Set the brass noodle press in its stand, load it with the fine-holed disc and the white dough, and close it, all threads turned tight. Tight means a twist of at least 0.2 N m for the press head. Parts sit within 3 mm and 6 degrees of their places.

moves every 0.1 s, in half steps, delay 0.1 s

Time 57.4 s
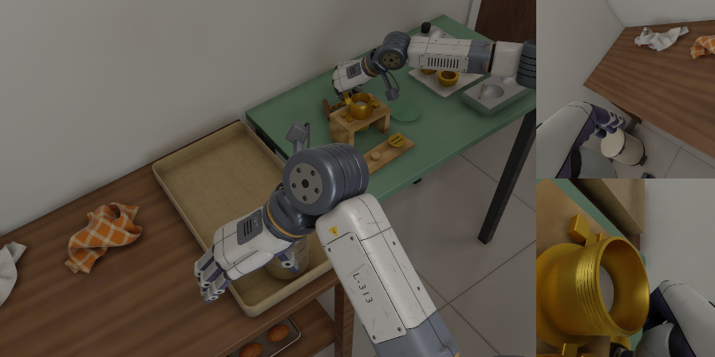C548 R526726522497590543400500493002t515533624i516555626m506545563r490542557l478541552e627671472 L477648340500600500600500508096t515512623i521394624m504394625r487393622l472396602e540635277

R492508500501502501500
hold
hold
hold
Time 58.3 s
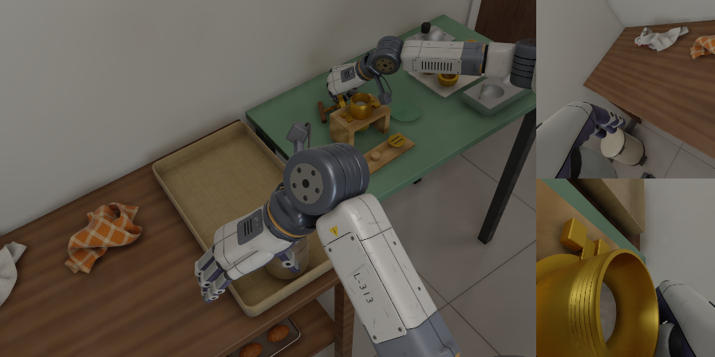C548 R524727522497590544400500494003t515532624i516556626m506545563r490542556l478541551e624671473 L477648340500600500600500508096t515512623i521394624m504394625r487393622l472396602e540635277

Rt501484499i499519498m500498503r500500503l500499504
Rt500483500i499523498m500499507r500499504l500499503
Rt501490500i500516499m500499505r500498507l501498506
Rt500497500m500500506r500500504l500500503
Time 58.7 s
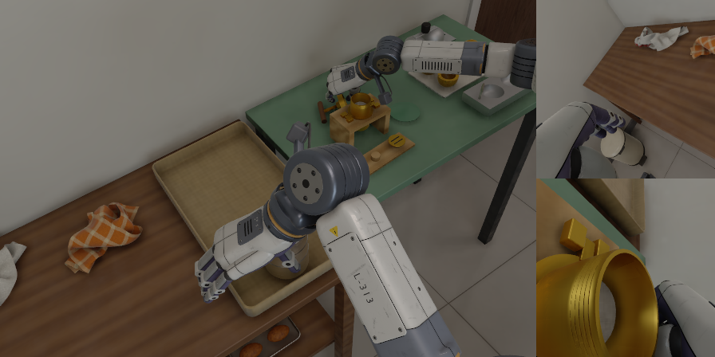C548 R524727522497590544400500494024t515519624i515572625m506543566r490542558l478541554e624671473 L477648340500600500600500508096t515512623i521394624m504394625r487393622l472396602e540635277

Rm500500505r500500504l500500503
R500496500t500496500i500504500m500500505r500500502l500500502
R497478500499508499500t500484500i500516500r500500502
R492462500497520500500t500479500i500521500r500500502
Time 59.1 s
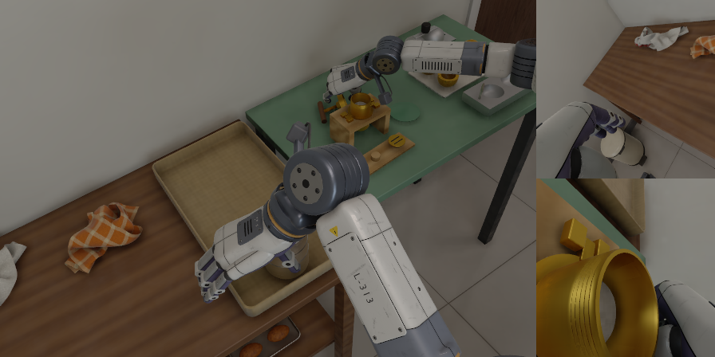C548 R524727522497590544400500494031t515515624i515579625m506543573r490541564l478540558e624671473 L477648340500600500600500508096t515512623i521394624m504394625r487393622l472396602e540635277

R484468501493542501500t500481500l501500501
R479488503490562501500t500488499i500510499r500499501
R474502504490574504500
R473506506491578505500l500499501
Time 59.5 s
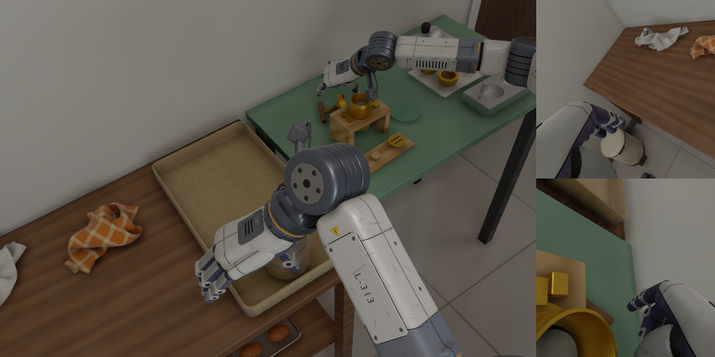C548 R522722522508592539402500520065t515492624i515601625m506543574r490541566l479540559e619670473 L477647340500600500600500508096t515512623i521394624m504394625r487393622l472396602e540635277

R476508506491578505500
R477504507493578507500
R477504504494576508500
R476506503495576510500
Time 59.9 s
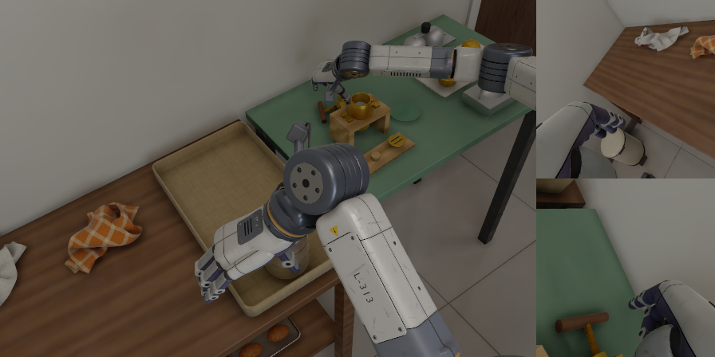C548 R518723523522594525426500568068t515490624i515603625m506543574r490540566l478539560e605673472 L477648340500600500600500508096t515512623i521394624m504394625r487393622l472396602e540635277

R476506503495576510500
R477506504497574511500
R479506503498570510500
R482506500500560508500
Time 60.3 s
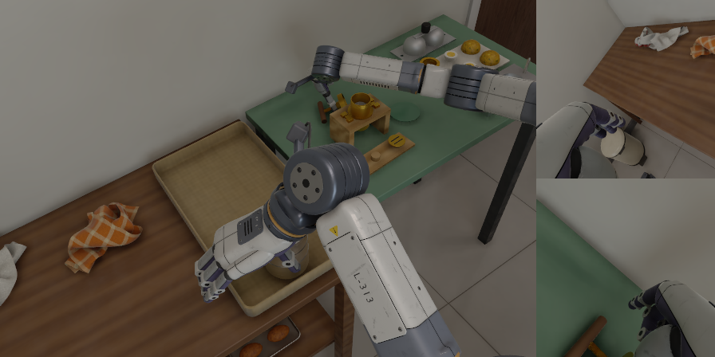C548 R513725523525597508471499596068t515490624i515603625m506543574r490540566l478539560e586678464 L477648340500600500600500508096t515512623i521394624m504394625r487393622l472396602e540635277

R489502499501538504500
hold
hold
hold
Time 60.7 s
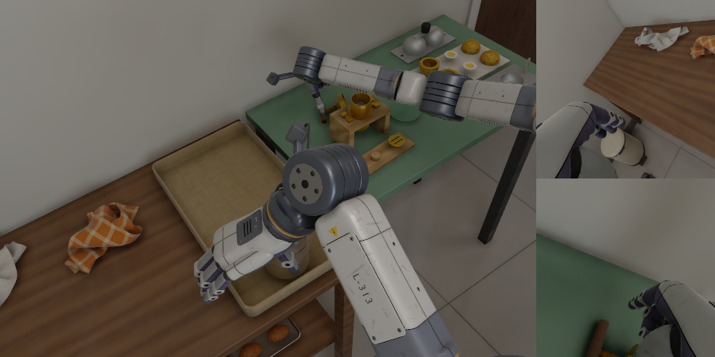C548 R511725523523597502500498600068t515490624i515603625m506543574r490540566l478539560e574677459 L477648340500600500600500508096t515512623i521394624m504394625r487393622l472396602e540635277

hold
R499514496499492501500
R499526493499486501500
R499534493499484501500
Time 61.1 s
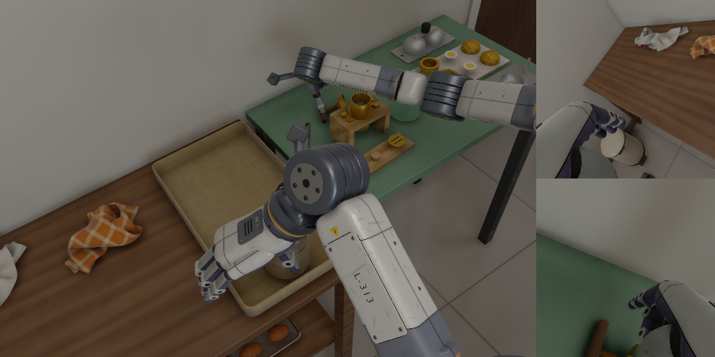C548 R511726522523597502498498600068t515490624i515603625m506543574r490540566l478539560e575678459 L477648340500600500600500508096t515512623i521394624m504394625r487393622l472396602e540635277

R499536496500488500500
R499538496
R500538497
R499526499
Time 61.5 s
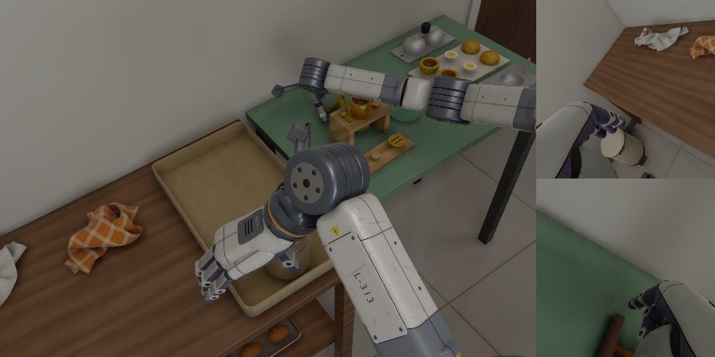C548 R511733521522597504490499599068t515490624i515603625m506543574r490540566l478539560e578681458 L477648340500600500600500508096t515512623i521394624m504394625r487393622l472396602e540635277

R500512500
R500502500
hold
R500500500t500508501i500493501
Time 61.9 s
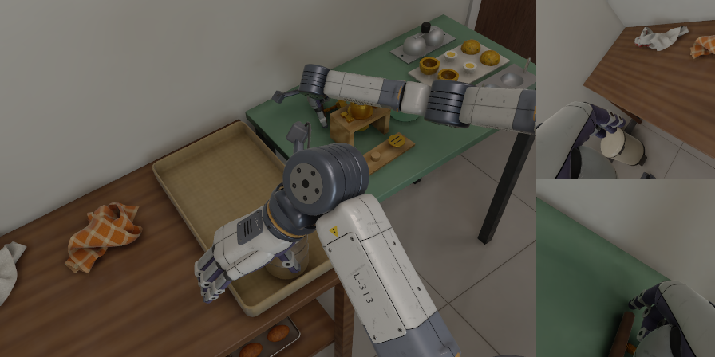C548 R511737521522597504490499599068t515490624i515603625m506543574r490540566l478539560e577682457 L477648340500600500600500508096t515512623i521394624m504394625r487393622l472396602e540635277

Rt500515501i500487501
Ri500487500
Rt500511500i500490500
Rt500502500i500499500
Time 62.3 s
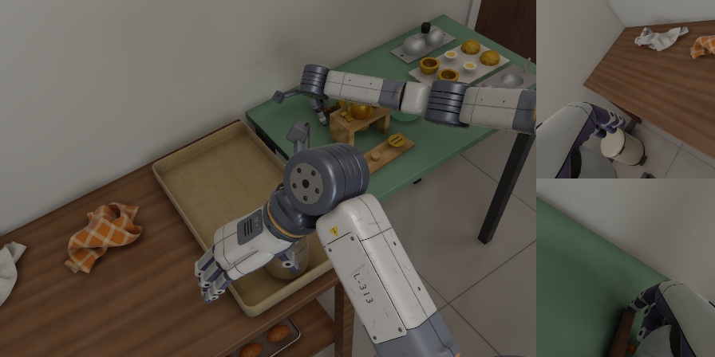C548 R511737521522597504490499599052t515501624i515592625m506543574r490540566l478539560e577682457 L477648340500600500600500508096t515512623i521394624m504394625r487393622l472396602e540635277

Rt500509501i500492501m500500498r500500498l501501498
Rt500516501i501485501m500500497r500500497
Rt500517501i501483501m500500497l501500497
Rt501519500i501482500m500500497r500500497l501500497
Rm500500497r500500497
Rm500500497r500500497l500500498
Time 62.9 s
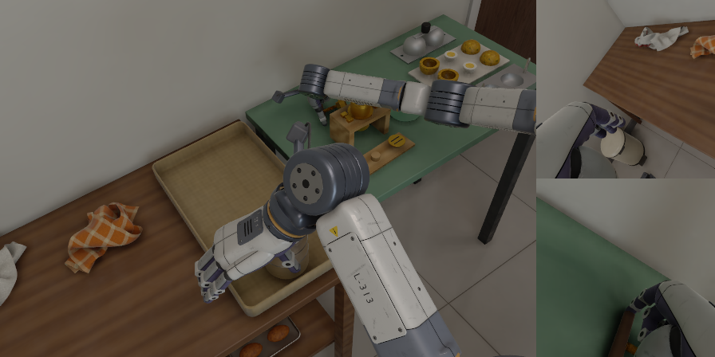C548 R511737521522597503490499599051t515502625i515591626m506543571r490540563l479539557e577682457 L477648340500600500600500508096t515512623i521394624m504394625r487393622l472396602e540635277

Rm500500497r500500497l500500498
hold
Rm500500497r500501497l500501498
R501498501
R503494500m500500497l500501498
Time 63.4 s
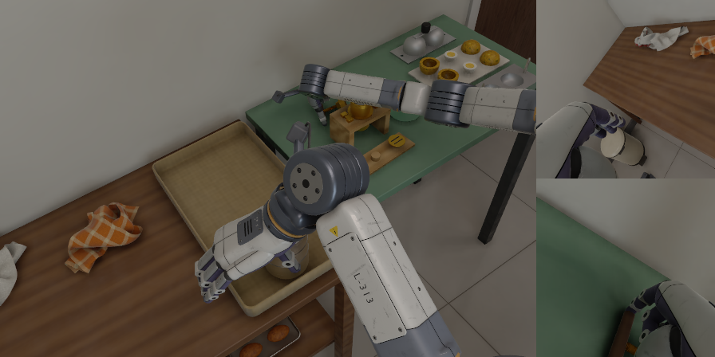C548 R511737521522597503490499599051t515502625i515591626m506543566r490541558l479540553e577682457 L477648340500600500600500508096t515512623i521394624m504394625r487393622l472396602e540635277

R508486500
R514474501m500501498r499501499l500501499
R521460503
R527448503499500501500
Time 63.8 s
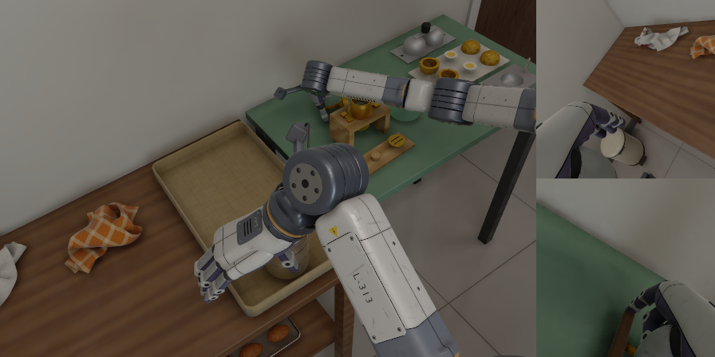C548 R513733521522597504490499599051t516502625i515591626m506544563r490541557l478541552e580682459 L477648340500600500600500508096t515512623i521394624m504394625r487393622l472396602e540635277

R530440503t499519499m500501500r500502499l500501499
R532436503
R532436503e538474530
R528442501
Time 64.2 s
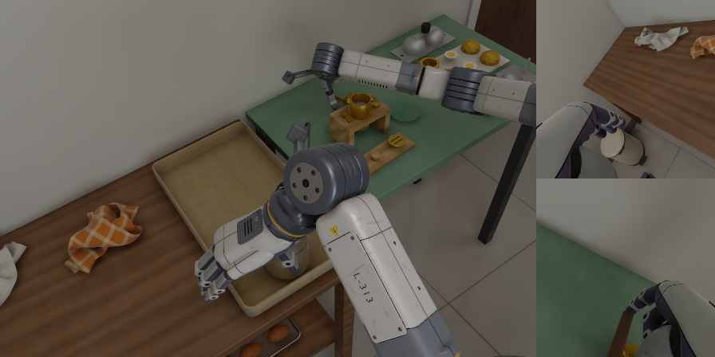C548 R519722522521598503490499599051t515502624i515592625m506545563r490543556l478542551e588679464 L477648341500600500600500508096t515512623i521394624m504394625r487393622l472396602e540635277

R521454503
R515468502
R510480502499500499500
hold
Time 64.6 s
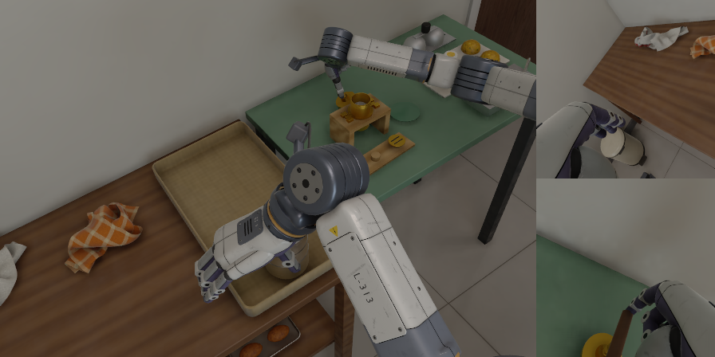C548 R523713523521598503490499599051t515502624i515592625m506545563r490543556l478542551e593675468 L477648340500600500600500508096t515512623i521394624m504394625r487393622l472396602e540635277

hold
hold
R503476494500480503500t501522500i501478500
R508454488498460507500t502533497i502467497
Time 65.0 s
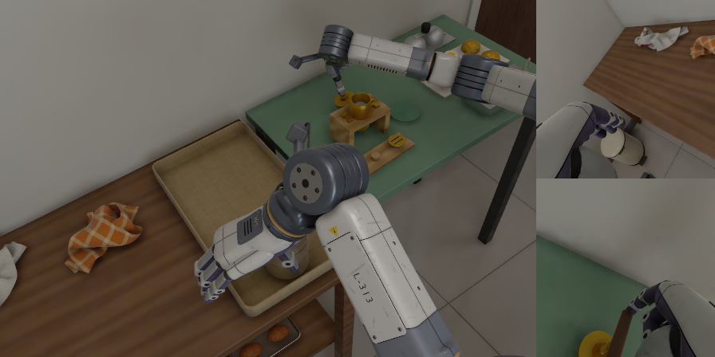C548 R523713523522598503489500599051t515502624i515592625m506545563r490543556l478542551e593675468 L477648340500600500600500508096t515512623i521394624m504394625r487393622l472396602e540635277

R515434475498444510500t502535497i502466497
R520430463495436510500t502538495i503462495
R522426459495430510500
R520426460495430510500t502539495
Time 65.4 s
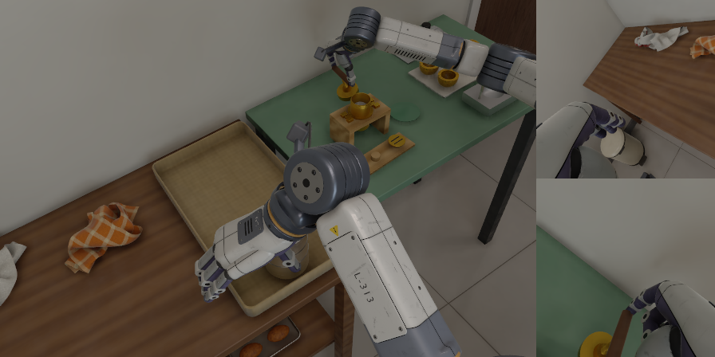C548 R526701517513599508451500587050t515503625i516591626m506545563r490543556l478542551e608673472 L477647341500600500600500508096t515512623i521394624m504394625r487393622l472396602e540635277

R522426461494432508500t502538495
R523426460491430508500
R525426462490428507500
R522428461488430505500
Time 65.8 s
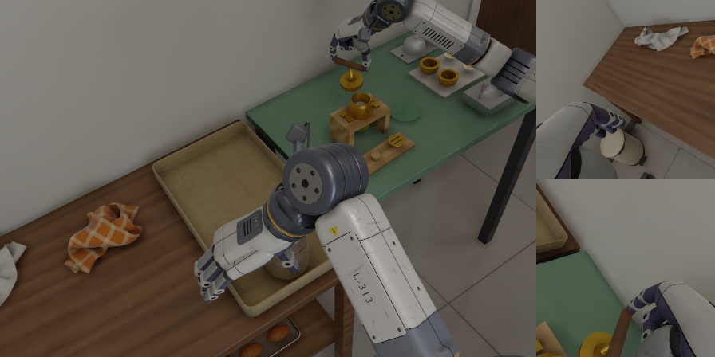C548 R530686509503600507416499554050t515503625i516591626m506545563r490543556l478542551e617677470 L477648340500600500600500508096t515512623i521394624m504394625r487393622l472396602e540635277

R520432463490430504500
R517444466489430502500t503537495i501463495
R516468472487428501500
R511492479486428499500
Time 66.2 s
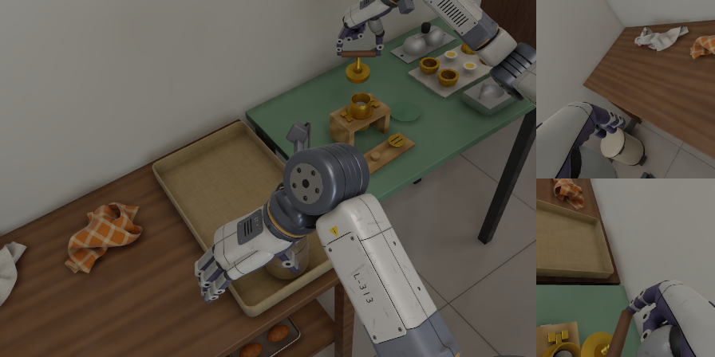C548 R533674502499600500400499507050t515503625i515591626m506545563r490543556l478542551e616675471 L477648340500600500600500508096t515512623i521394624m504394625r487393622l472396602e540635277

R508524488487430498500
R503548494489432497500t501535496i503465496
R500560497489438497500t501533496i504467496
R499556499492446497500t501534496
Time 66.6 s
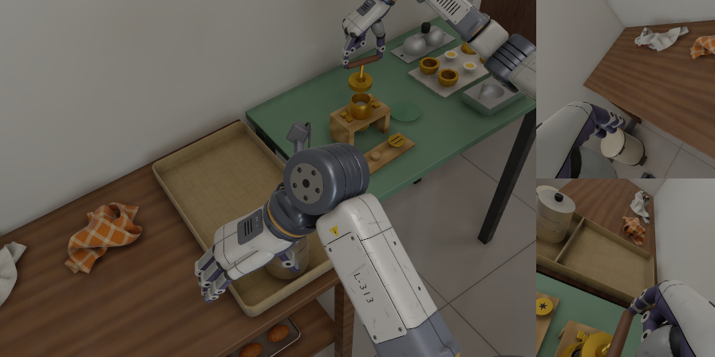C548 R535680499502600492409499460050t516503625i514591625m506545563r490543556l478542551e612671473 L477648340500600500600500508096t515512623i521394624m504394625r487393622l472396602e540635277

R500536500496466498500i504466496
Ri502467497
Rt501532497i501468497
hold
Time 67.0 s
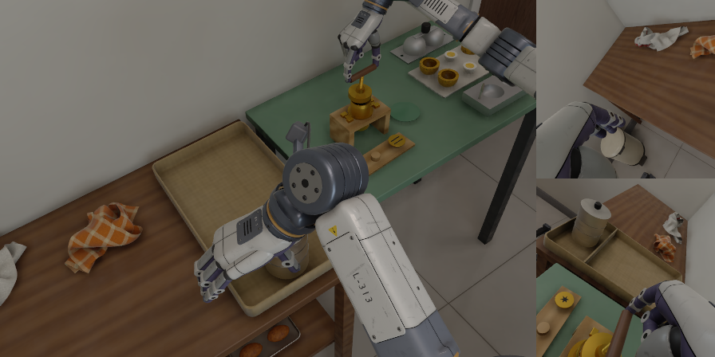C548 R535686499505599489418498442051t515503625i516591625m506545563r490543556l478542551e609667474 L477648340500600500600500508096t515512623i521394624m504394625r487393622l472396602e540635277

Rt501531497i502469497
R499502499499500499500
R499508499496500496500e500490503
R499510499495502494500e497486506
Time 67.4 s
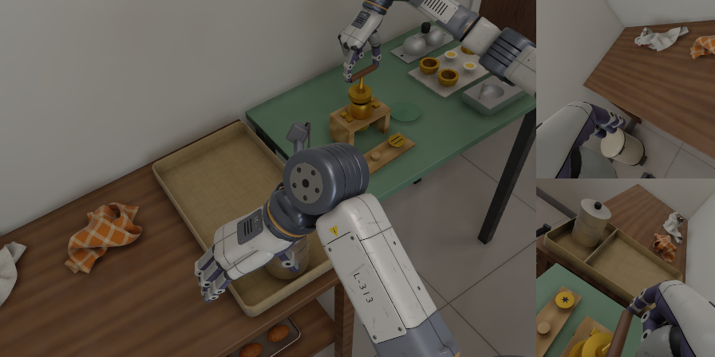C548 R535687499506599489418498442051t515503625i515591625m506545563r490543556l478542551e609667474 L477648340500600500600500508096t515512623i521394624m504394625r487393622l472396602e540635277

R499512499496502496500
R499512499
R500512500
R500510500
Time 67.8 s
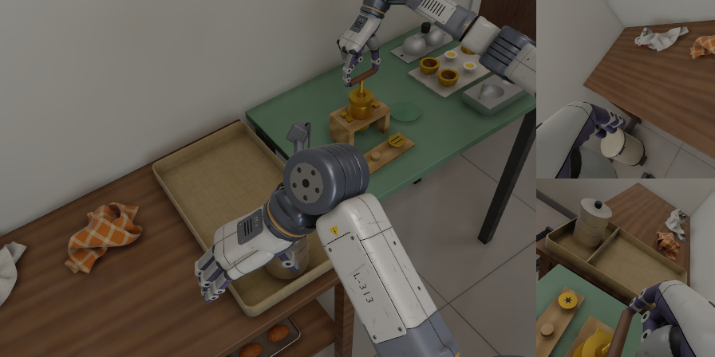C548 R535690499508599486418499443051t515502625i515591625m506545563r490543556l478542551e609666475 L477648340500600500600500508096t515512623i521394624m504394625r487393622l472396602e540635277

Ri502470498
R500502500t501530498i501471498
Rt502529498i502472498
Rt502528498
R500502500500502500500t502531497i502470497
R501502499501524501500
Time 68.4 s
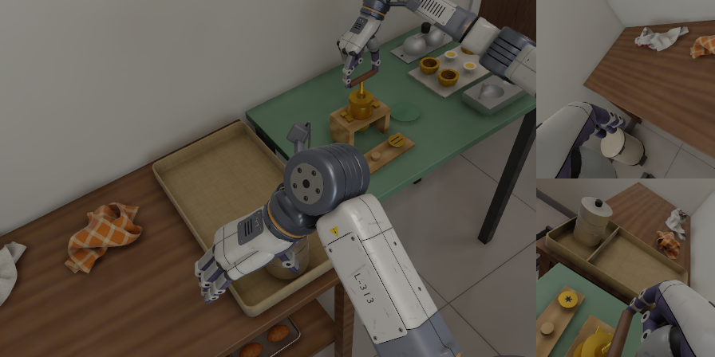C548 R535690499508599486418499443051t515502624i515591625m506545563r490543556l478542551e609666475 L477648340500600500600500508096t515512623i521394624m504394625r487393622l472396602e540635277

R503502500504550502500t501530498i501471498
R506502500506566503500t502529498i502473498
R504502499507568502500t501522500i501479500
R504502499507554502500t501508500i501492500
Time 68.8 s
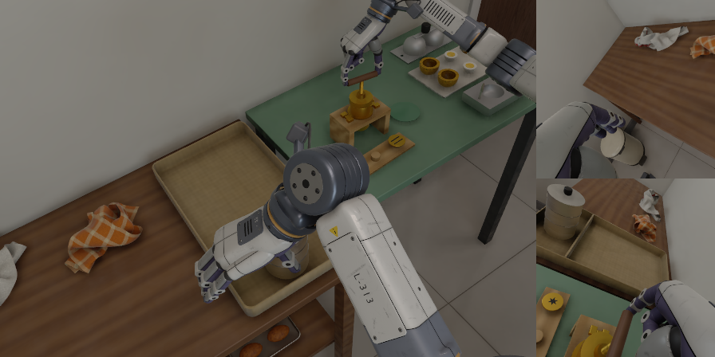C548 R535690499503599487405499468051t515502624i515591625m506545563r490543556l478542551e615674472 L477648340500600500600500508096t515512623i521394624m504394625r487393622l472396602e540635277

R501502499508534500500t501499500i500501500
R501502499508520500500t501497500i500502500
R500500497508510500500t501495500i500504500
R500500497508500500500t501493500i500506500m500499505r500499502l500499501
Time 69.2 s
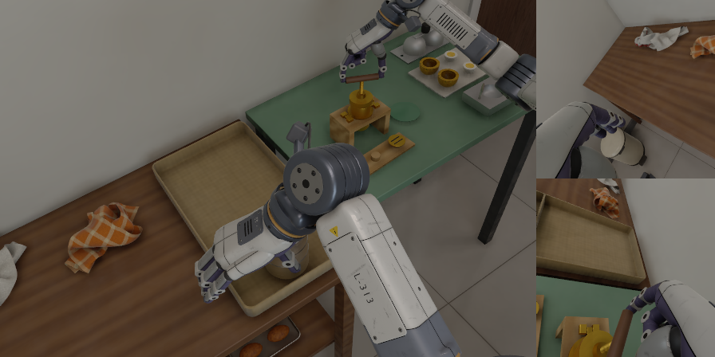C548 R535690499500600492400499495054t515500624i515594625m506545563r490543556l478542551e620681468 L477648340500600500600500508096t515512623i521394624m504394625r487393622l472396602e540635277

R499500499508490500500t500496500m500498507r500498506l501498505
R499500496508474500500i500501500m500498508r500498504l500498504
R499500496508456500500m500500506r500498507l501498506
R499500496506432500500l500500503
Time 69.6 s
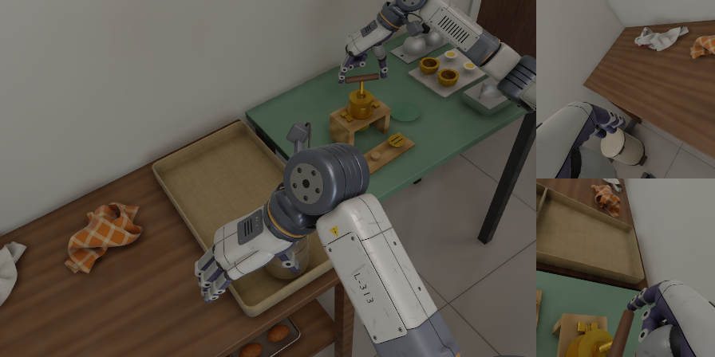C548 R535691498500600498401499489062t515494624i515599625m506543570r490541560l478540554e620681468 L477648340500600500600500508096t515512623i521394624m504394625r487393622l472396602e540635277

R499502499501416499500m500501502r500499504l500500503
R500500500500422500500r500500502l500500502
R500498500500440500500t500505500i500494500m500500501l501499502
R500500500500468500500t500513500i500487500
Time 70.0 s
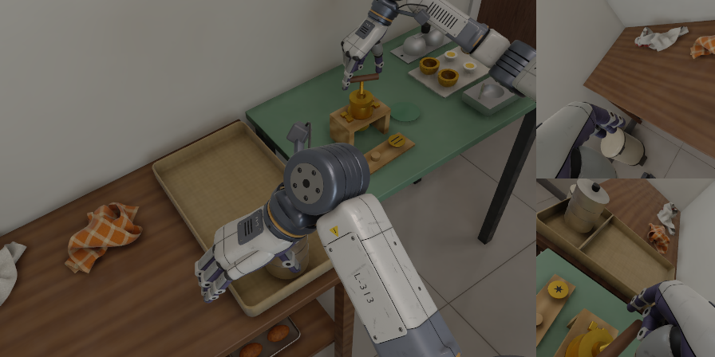C548 R535691498500600500419500442061t515495624i515598625m506544573r490540565l478540558e614672473 L477648340500600500600500508096t515512623i521394624m504394625r487393622l472396602e540635277

Ri500487500
R501500501500498500500t500512500i500489500
Rt500505500
R500500500t500505500
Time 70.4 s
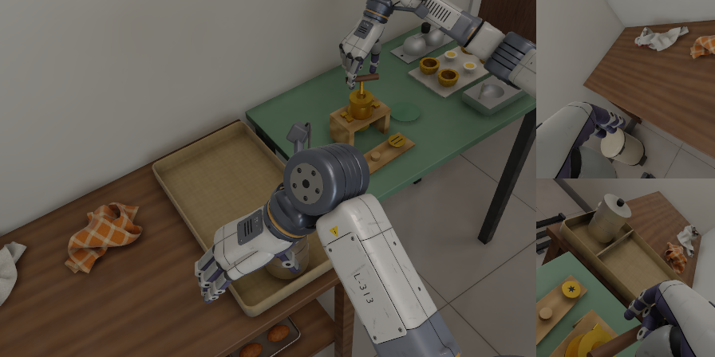C548 R535691498500600501428500431041t515508624i515584625m506544574r490540566l479539560e612669474 L477648340500600500600500508096t515512623i521394624m504394625r487393622l472396602e540635277

Ri500497500
Rt501511499i501488499m500500498r500500498l500501498
Rt500501500i500497500m500500501r500501500l500501500
Ri499503500m500500501r500500501l500500501
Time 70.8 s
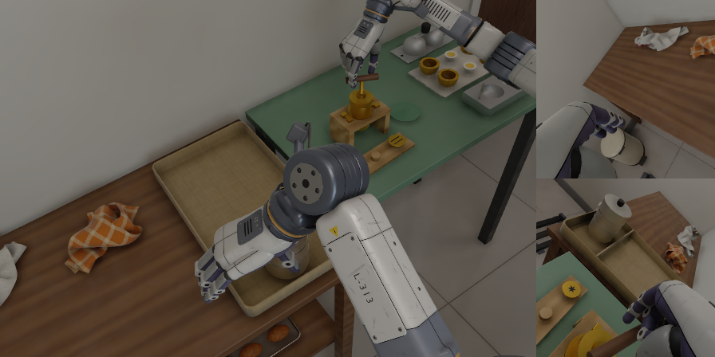C548 R535691498500600501428500431031t515514624i516577625m506544574r490540566l479539559e612669474 L477648340500600500600500508096t515512623i521394624m504394625r487393622l472396602e540635277

Rr500500501
hold
hold
R500500500499544501500e527530489
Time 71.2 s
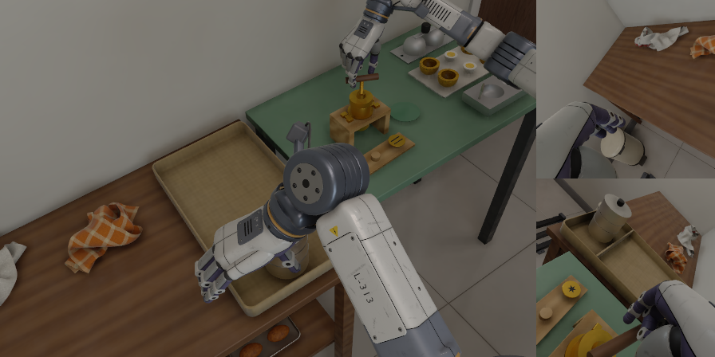C548 R535691498500600501428500431034t515513624i515580625m506544574r490540566l479539560e612669474 L477648340500600500600500508096t515512623i521394624m504394625r487393622l472396602e540635277

R500502500499588501500
R503502500499614501500
R501498499500614500500
R500498497500616500500
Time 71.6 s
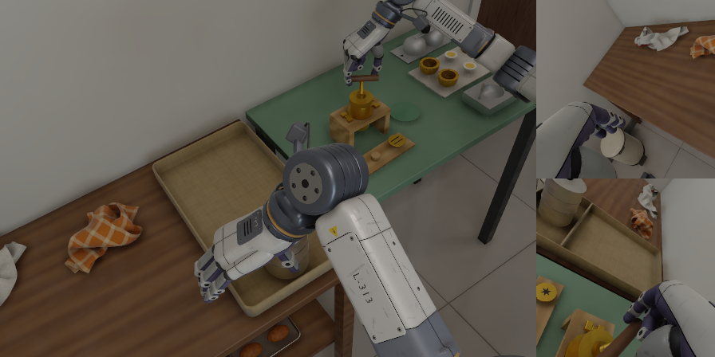C548 R535691498500600500404500472034t514513624i515580625m506544574r490540566l479539560e619678470 L477648340500600500600500508096t515512623i521394624m504394625r487393622l472396602e540635277

R499498499500616500500
R499498499501614501500
R499500499501614501500t502501500
R499500499500614500500
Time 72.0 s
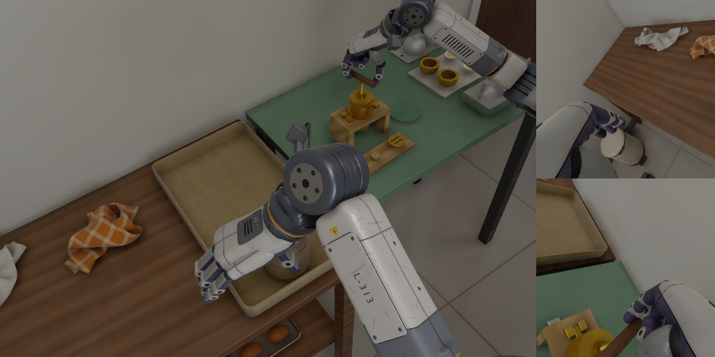C548 R535691498500600500413500549034t514513624i515581625m506544574r490540566l479539560e624684466 L477648340500600500600500508096t515512623i521394624m504394625r487393622l472396602e540635277

R497500500500614500500
R499500501500614500500i501499500
R499500501500612500500e433446528
R500500500499600499500t502500500e456388550
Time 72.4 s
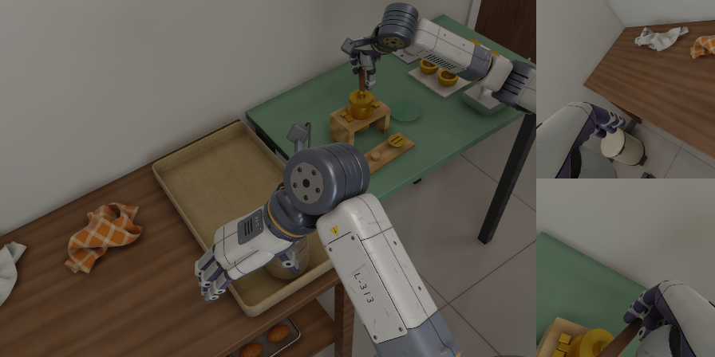C548 R535691498499600500474500596034t515513624i515581625m506544574r490540566l479539560e615682468 L477648340500600500600500508096t515512623i521394624m504394625r487393622l472396602e540635277

R500500500500584497500i499500500e474346558
R501500501499574499500i499500500e469340544
R500500500499574499500e455338525
R501498501499574499500e442322507
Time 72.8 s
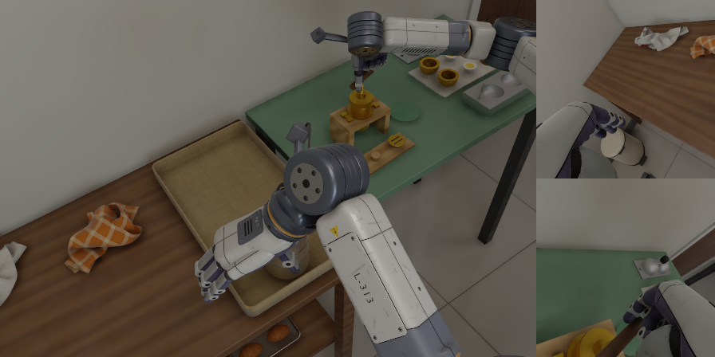C548 R535691498500600501534499594034t515513624i515580625m506544574r490540566l479539560e608657477 L477648340500600500600500508096t515512623i521394624m504394625r487393622l472396602e540635277

R504496504500574500500e437328487
R499492499499546501500t500501500e450382480
R499484499499508501500e488446489
R500482500499470501500e521474500
